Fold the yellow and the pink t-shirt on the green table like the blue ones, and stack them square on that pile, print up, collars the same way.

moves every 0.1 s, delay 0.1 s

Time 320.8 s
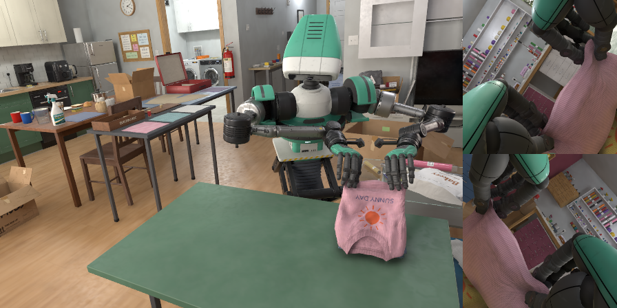C520 R582617479481578441527446420003t517536625i521556627m504554627r488547622l472549609e500580524 L611617470481579441568553550001t516462626i522444627m504447627r487453622l472451609e698598570

R506519520496500501500 L508519520496500501500
R506520520496500501500e514509497 L507519519496500501500
R505519518497500502500e515509498 L507519517496500501500
R503515514498500502500e512507498 L505515513
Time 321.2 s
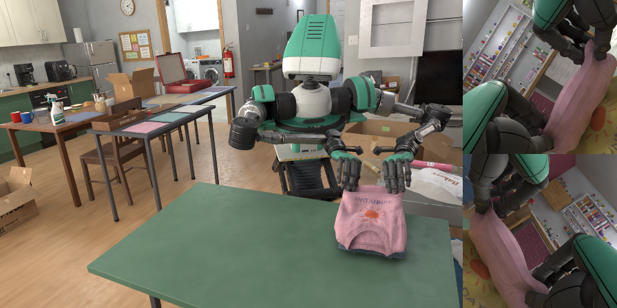C520 R585625487480574436528442424003t517536625i521556627m504554627r488547622l472549609e506584523 L614624478480575437567558546001t516462626i522444627m504447627r487453622l472451609e700600580

R502511510 L504511509499500500500
R501506505499500500500 L503506504499500500500
hold
R499501501
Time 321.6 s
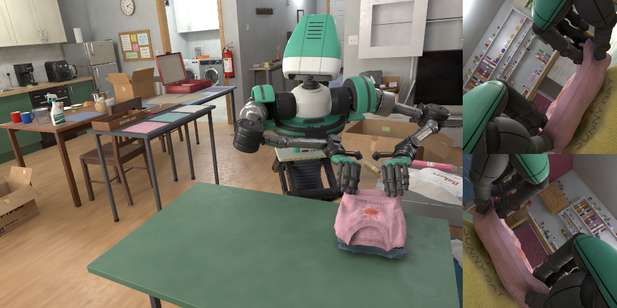C520 R586629490480573435528440425003t517537625i521556627m504554627r488547622l472549609e508586522 L615628481479573435567559545001t516462626i522444627m504447627r487453622l472451609e701601583

hold
hold
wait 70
R500501502 L502500502500499500500
R501502504501499501500 L503501505500498500500
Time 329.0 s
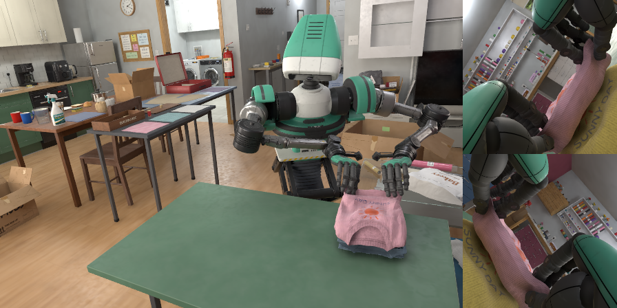C520 R586629490480573435528440425003t517537625i521556627m504554627r488547622l472549609e508586522 L615628482479573435567559545001t516462626i522444627m504447627r487453622l472451609e701601583

R501502507501498501500 L504502508500498500500
R501502509500498500500 L504502509500498500500
R502502509500498500500 L504502510500497500500
R502502509500498500500 L505502510
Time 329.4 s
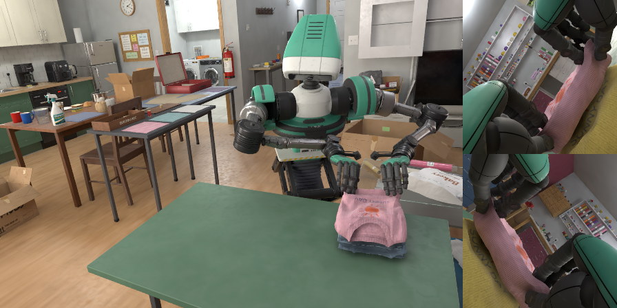C520 R587630493482573434530441425003t517537625i521556627m504554627r488547622l472549609e508587522 L616629485481573435565559547001t516462626i522444627m504447627r487453622l472451609e702602587

R502502509500498501500 L505502511500498500500
R502502509500498501500 L504502510500498499500
R502502508 L504502508
R501502505500499500500 L503501505500499500500
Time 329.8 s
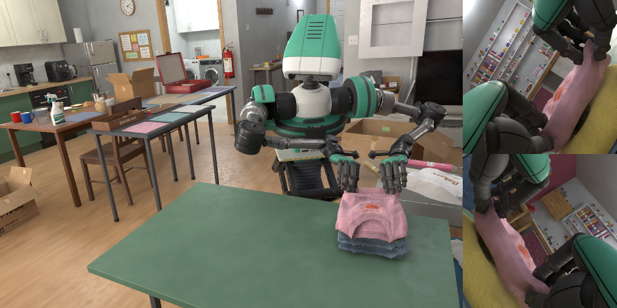C520 R588630497483573434533441426003t517537625i521556627m504554627r488547622l472549609e509587522 L618630490483573434564559549001t516462626i522444627m504447627r487453622l472451609e703601591

hold
hold
R499500501
hold
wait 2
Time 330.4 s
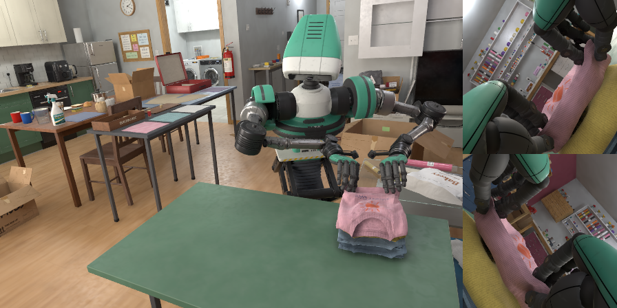C520 R588630497484573434533441427003t517537625i521556627m504554627r488547622l472549609e509588522 L618630490483573434564559549001t516462626i522444627m504447627r487453622l472451609e703601592

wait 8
Lt502475490m501509495l500499500
R500499500t500513495i499491496m501497497r499506500l499506501 L502499500t501485494i498509496m500502496r500494500l499494501
R500498500501500500500t499499498i500504498m500507498r500511500l499512501 L502498500t500501498i499496499m500491499r500487500l499486501
Rt498490500i500512499m500513499r499519500l500518500 L502498500501499499500t499512499i499487499m500486499r500484500l500483501
R499498501501500500500t498487501i500512499m500512499r500516500 L501498499t499514499i499487499m500488499r500483500l501484500
R500498501501500500500t498488501i500510499r501510500 L500498500501500500500t499513500i499490498m500492499r500490500l501491499
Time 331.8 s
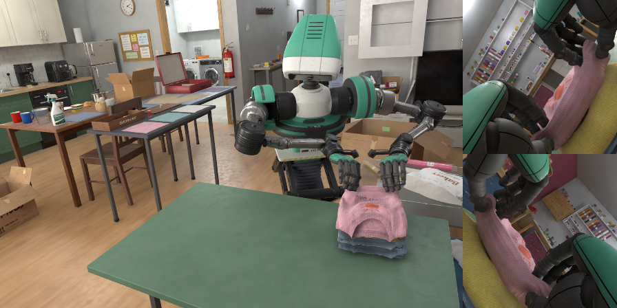C520 R588630498484574434533441426021t515529624i521566626m504566626r487564622l472566609e509587522 L618629490484574435564558550021t515470624i521434626m504434626r487437622l472434610e703600592

Rt500495500i500503499r501504500l501505500 L500498500t500505500i500498499m500498499
R500499500t500499500i500499500m501500500 Lt500501500
Rt500501500m500499500 Lt500499500i500502500
R500499501
Rt500501500
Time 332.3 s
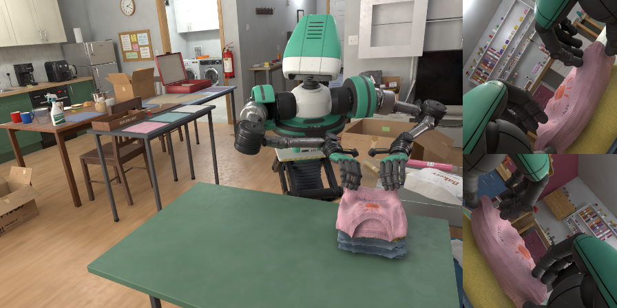C520 R588629498484574435533442426028t515525625i521568626m504568625r488568622l473570609e509587522 L618629490484574435564558550028t515475624i521432625m504432625r487432622l472430609e703599591

hold
R500500500501500500500e501496500 L500499501
R501499503502500500500 L501499504502500499500
R502497507504500499500 L503498508504500499500
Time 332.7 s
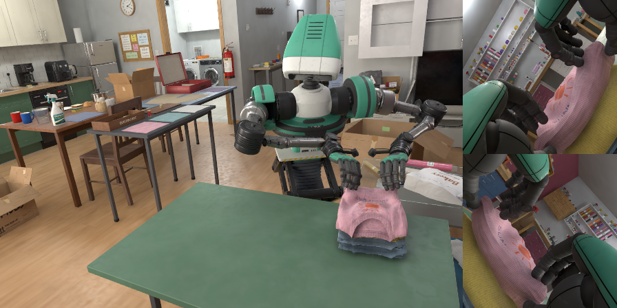C520 R588629498484575436533443425027t515525625i521568626m504568625r488568622l473570609e509586522 L618629490484574435564558550028t515475624i521432625m504432625r487432622l472430609e703598592

R502496512506500498500 L504496511506500499500
R502495513507500498500 L505495512507500498500
R503494513507500499500 L506494513508500498500
R503493513508500498500 L506493512508500498500
